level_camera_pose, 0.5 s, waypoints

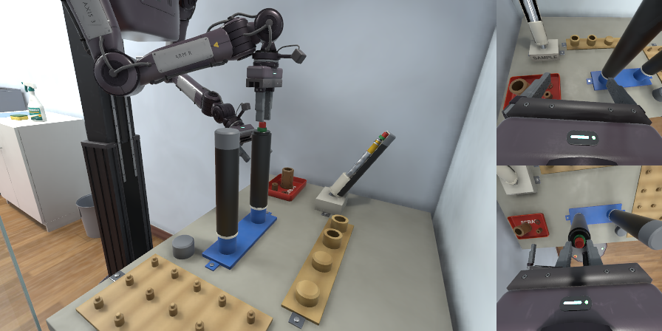R 43 98 658, 0 100 0, -52 0 -86, 28. L 41 250 808, 61 57 -54, -66 0 -75, 110. Base. Camera 420, 1 34 94, 100 -3 0
R511524414500600500448500414028 L510562452561557446434500425110 B500500500

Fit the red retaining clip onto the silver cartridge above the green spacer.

R511524415500600500448500414000 L510563452
